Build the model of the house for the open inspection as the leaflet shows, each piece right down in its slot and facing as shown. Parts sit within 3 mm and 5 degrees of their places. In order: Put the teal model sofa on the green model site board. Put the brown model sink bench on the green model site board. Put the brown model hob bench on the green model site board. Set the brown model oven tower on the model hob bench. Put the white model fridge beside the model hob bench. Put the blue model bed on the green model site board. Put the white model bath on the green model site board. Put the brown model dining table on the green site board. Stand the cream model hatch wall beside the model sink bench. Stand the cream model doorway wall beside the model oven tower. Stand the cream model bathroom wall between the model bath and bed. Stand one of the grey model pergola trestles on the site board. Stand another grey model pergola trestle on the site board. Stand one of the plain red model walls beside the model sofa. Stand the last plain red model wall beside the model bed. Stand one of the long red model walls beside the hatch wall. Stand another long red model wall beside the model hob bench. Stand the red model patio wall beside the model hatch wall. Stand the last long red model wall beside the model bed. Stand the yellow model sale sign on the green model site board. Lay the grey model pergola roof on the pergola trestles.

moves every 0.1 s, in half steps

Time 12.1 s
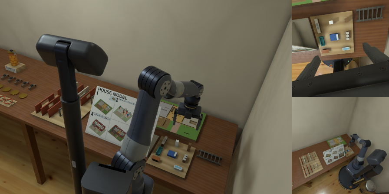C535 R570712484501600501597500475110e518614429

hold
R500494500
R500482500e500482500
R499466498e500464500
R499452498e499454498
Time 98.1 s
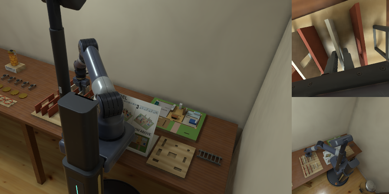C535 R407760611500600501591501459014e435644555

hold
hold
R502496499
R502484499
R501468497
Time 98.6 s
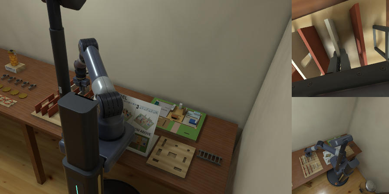C535 R407759611499600501591501459005e435643555

R501440497
R505418497
R524410495
R550416489
R579446485
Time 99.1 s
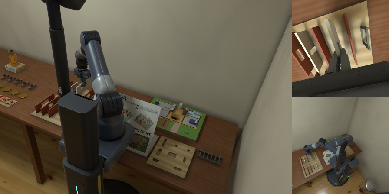C535 R412740610499600501591501459005e441629548

R601476483
R610494481499500498500
R610498481
R610498481
R610498481
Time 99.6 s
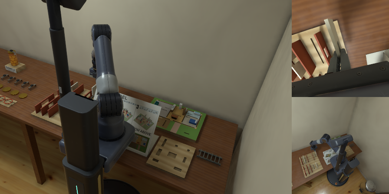C535 R441737605500600501591501459005e456619546

R610498481
R610498481
R610498481
R609500482
R610500481
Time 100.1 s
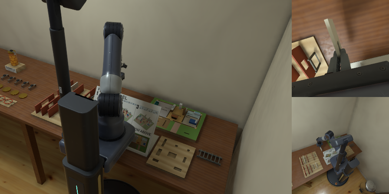C535 R471737600500600501591501459005e472615544

R610498481
R610496481
R610498481
R610500481
R610500481
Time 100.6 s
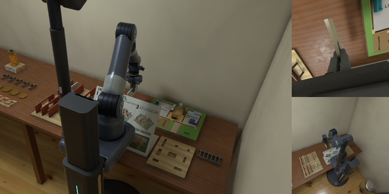C535 R500737595500600501591500459005e487614541

R610498481
R610496481
R609498482
R609498482
R610498481
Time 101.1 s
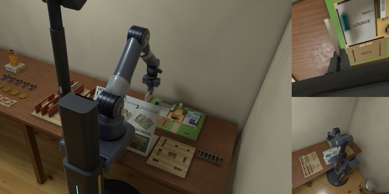C535 R530737590500600501591500459005e503617538

R610498481
R609498482
R605502483
R594524484
R580546487
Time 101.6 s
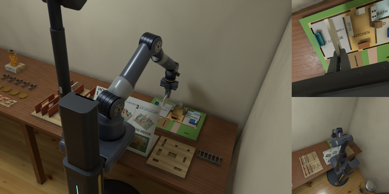C535 R559739585500600500591500459005e518624536

R547564491
R514566498
R498552501
R497532499
hold
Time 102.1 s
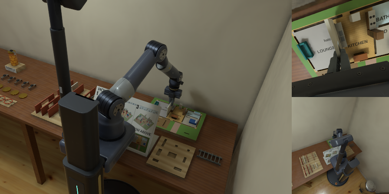C535 R565754584501600500591499459005e525635539

R499502498
R499498498
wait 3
R497498499
hold
R497498499
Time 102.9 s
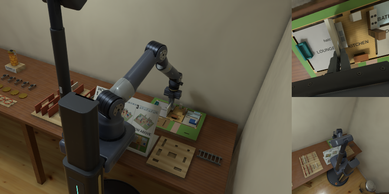C535 R565754584501600500591500459005e525635540

hold
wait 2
R501504497
R503510496
R501512497501502502500
R499510498
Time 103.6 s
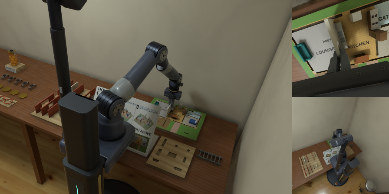C535 R565756584500600501591500458005e526637540

R499510498
R499510498
R499510498
R499508498502500499500
R499504498
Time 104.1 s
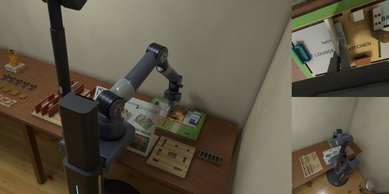C535 R565759584500600501591500458005e527638541

hold
hold
R499502498500500500511
hold
hold
hold
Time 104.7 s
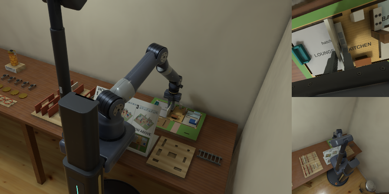C535 R565760584500600501591500458016e527639541

R499486498
R499464498
R495436498
R490414498
R464420504502500499510
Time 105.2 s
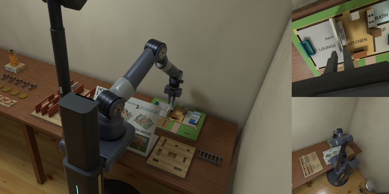C535 R565747584500600501591500458016e523630537

R426450513
R399480517502500499500
R391494518
R393498517502500499500
R391500516504500498500
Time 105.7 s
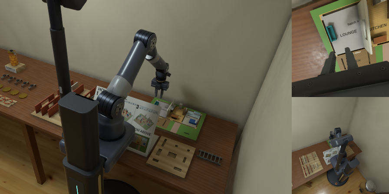C535 R540741589502600503591500458026e508620538

R391498516
R391498518503500501500
R391500518504500500500
R393500517
R393498517502500499500
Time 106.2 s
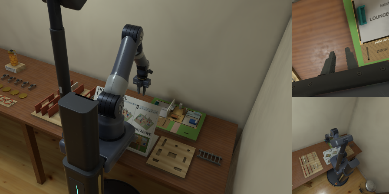C535 R510741595503600506591500458026e492616542

R393500517502500499500
R393500517504498500500
R393498517
R391498518504500498500
R393498517
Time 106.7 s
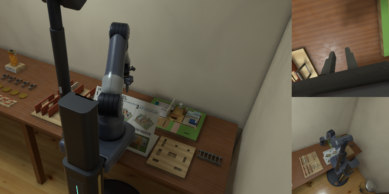C535 R481741600504600508591499459026e476615544

R391498518503500501500
R393498517503500501500
R395500517504500500500
R393498517
R391498518504500500500
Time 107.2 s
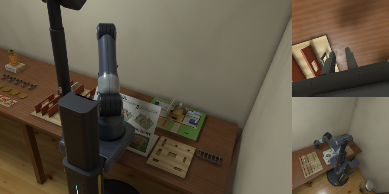C535 R451741606505599511591500458026e459618546

R391498518
R395498517502500499500
R393498517502500499500
R394498519504498500500
R393498517504498500500
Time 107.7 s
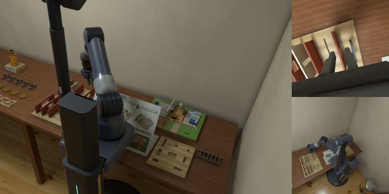C535 R421741612506599513591500459026e443625547

R395498517504500500500
R391498518
R394498519503500501500
R394500519504500500500
R411514513
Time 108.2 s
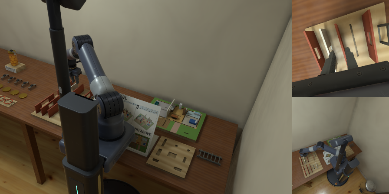C535 R392741617507598516591500459026e428638548

R440532509
R469540506
R490534502
R499520498
R501506497
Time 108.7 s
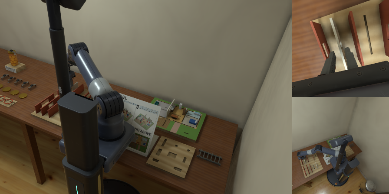C535 R383749619507598517591501459026e422649550

hold
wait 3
R502498499
R503498501
hold
hold
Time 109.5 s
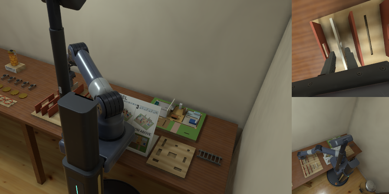C535 R383749619507598517591501459026e422649550

hold
R501512497
R501526497500500500490
R502536499
R502538499
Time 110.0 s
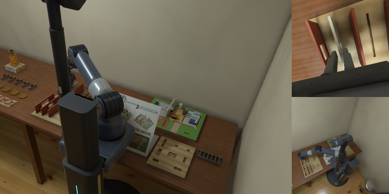C535 R383756619507598517591501459016e422652551

R502534499
R500520500
R501508497
R501500497
hold
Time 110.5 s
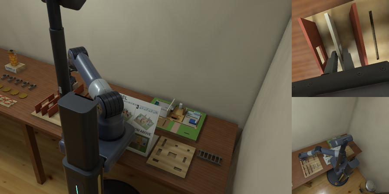C535 R383760619507598517591501459016e421656552

R502498499500500500484
hold
hold
R501498497
R501496497
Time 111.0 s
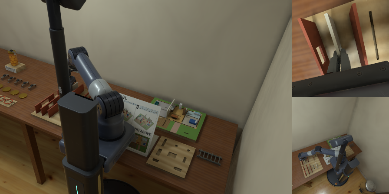C535 R383760619507598516591501459006e421656552

R501484497
R502468499
R502440499
R503416496
R519404493
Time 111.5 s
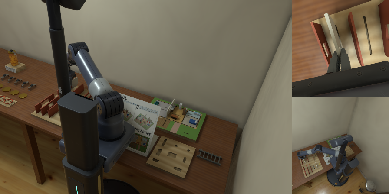C535 R384746619506598517591501459005e423648550

R541410489
R574438483
R597468476
R610488475
R611496474
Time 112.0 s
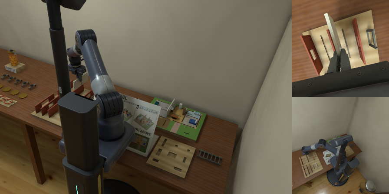C535 R407734614506598517591501459005e435628545

R610500475
R609498473
R611498474
R610498475
R610500475
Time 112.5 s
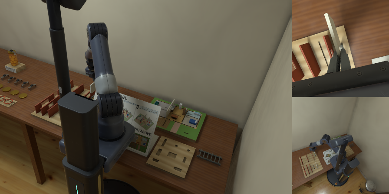C535 R436735607506598517591501459005e450617542

R609500473
R609498473
R610498475
R610498475
R610498475
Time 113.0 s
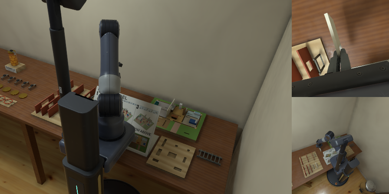C535 R466735600507598517591501459005e465611539

R610498475
R611500472
R609498473
R610498475
R610498475
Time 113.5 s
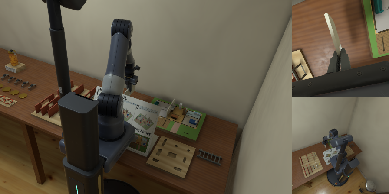C535 R496735593507598517591501459005e481608535

R610498475
R609498473
R609500473
R610500475
R608498475
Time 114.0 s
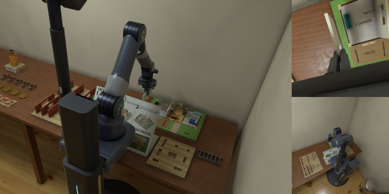C535 R525735586507598517591501459005e497609531

R608496475
R608496475
R608498475
R607498474
R610498475
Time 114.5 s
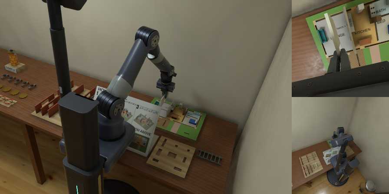C535 R555734579507598516591500459005e512613527

R608498475
R608498475
R605498475
R594502478
R579508480
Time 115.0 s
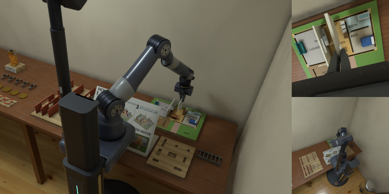C535 R583735573507598516591500459005e526621524

R556514487
R533516491
R520520495
R514524496
R505528497
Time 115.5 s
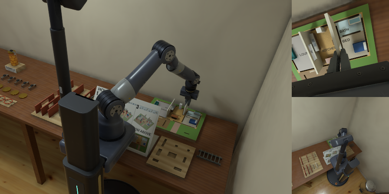C535 R590741571508598516591500459005e533628524

R501532497
R499542498
R499550498
R498544501
R497530499
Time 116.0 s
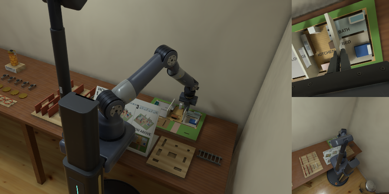C535 R591752571508598516591500459005e537635526

R499514498
R499502498
hold
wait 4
R496498497
hold
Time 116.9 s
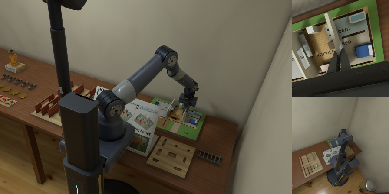C535 R590754571508598516591500459005e537636527

R497498499
hold
hold
R497506499
R498512501
R498512501
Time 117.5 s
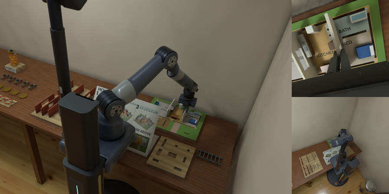C535 R590755571508598516591500459005e537637527

R497510499
R497508499
R499508498
R499508498
R499508498
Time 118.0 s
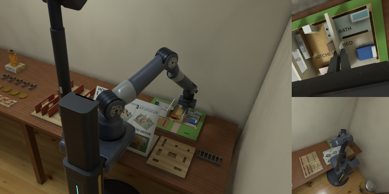C535 R590758571508598516591500459005e538638528

R499506498
hold
hold
R499502498500500500510
hold
hold
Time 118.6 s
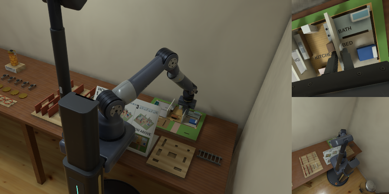C535 R590759571508598516591500458015e539639528

hold
R497486499
R497464499
R497436499
R495408498
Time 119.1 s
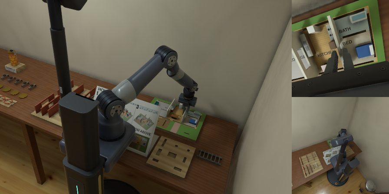C535 R590752571508598516591500459015e536634526

R470412501500500500510
R428444507498500501500
R400474514
R391490516496500502500
R390498519
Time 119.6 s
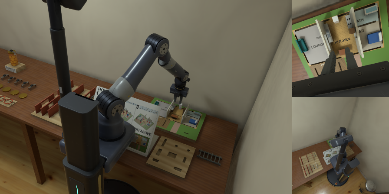C535 R571738574507599515591499459025e523620526

R389500524496500502500
R391500527
R392500529499500503500
R391500532497500504500
R394498533
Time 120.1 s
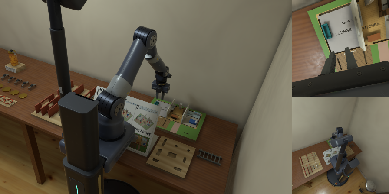C535 R541739582506599513591500458025e508614532

R394498533496498502500
R396500534
R396500534499500503500
R394498533499500503500
R395498530496500502500
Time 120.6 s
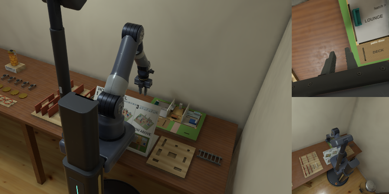C535 R513739592505599510591500459025e493613538

R393498526
R391500523499500503500
R393498517499500503500
R392498511497500504500
R389498504
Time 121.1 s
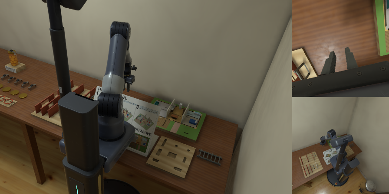C535 R483739599504600508591500459025e477613542

R390500497498500501500
R390500488496500502500
R390498479
R393498471499500503500
R396498463499500503500
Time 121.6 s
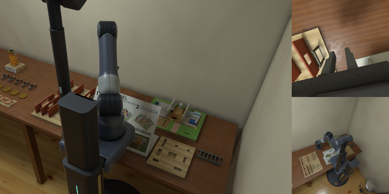C535 R453739596503600506591500459025e461613541

R399498455497500504500
R403498449
R405498445496500502500
R407498440
R408498433
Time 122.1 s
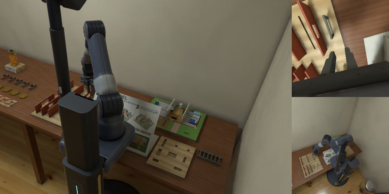C535 R425739582502600503591500459025e446612535

R414498430497500504500
R415498428
R418500426497500504500
R420504425
R437520437498500501500
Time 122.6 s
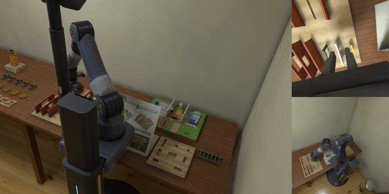C535 R402739563500600502591501458025e434611525

R461544459
R485550483
R497538495
R502522499
R502510499
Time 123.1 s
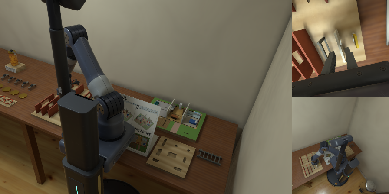C535 R396749557500600501591500459025e426617527

hold
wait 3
R503498501
hold
hold
hold
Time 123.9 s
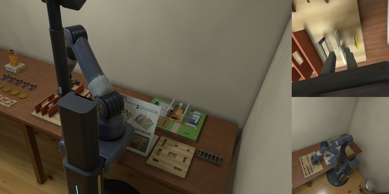C535 R396749558500600501591500459025e426617527

R502512499
R502528499500500500490
R502538499
R502540499
R504532498
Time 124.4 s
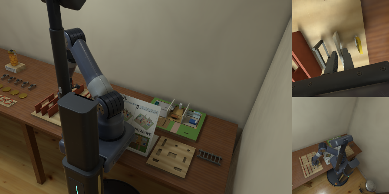C535 R396758558500600501591500459015e423622530

R502522499
R502510499
hold
hold
R502498499500500500484
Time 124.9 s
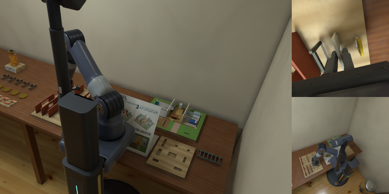C535 R397760558500600501591500459015e422625532

hold
hold
hold
R500496500
R500486500
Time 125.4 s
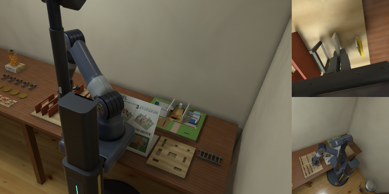C535 R396760558500600501591500459005e422624531

R502470499
R502442499
R502414499
R505400502
R513398509500504500500
